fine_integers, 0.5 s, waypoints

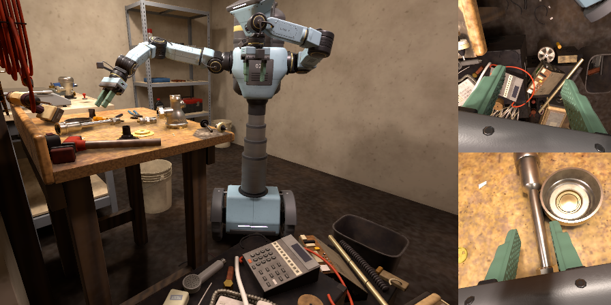R 491 -673 998, 59 -33 -74, -49 -87 0, 35. L 420 -41 1104, 0 0 -100, -48 88 0, 66. Camera 1536 -90 1154, -95 -4 -32, -5 100 1
49136,-67295,99763,26787,-6962,10349,3548,41989,-4075,110423,-7770,30426,-59,6633

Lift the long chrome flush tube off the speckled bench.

50477,-68281,92008,26732,-7073,10328,3548,41999,-4081,110417,-7778,30428,-57,6633
